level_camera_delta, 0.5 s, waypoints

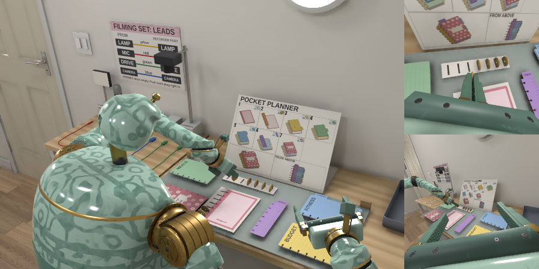R 246 655 801, -5 7 100, 99 -12 6, 110. L 58 862 1268, 51 78 37, 58 0 -81, 2. Base. Camera 1739, -3 48 88, 100 7 0

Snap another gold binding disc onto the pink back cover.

R500500500 L451510450502566492498
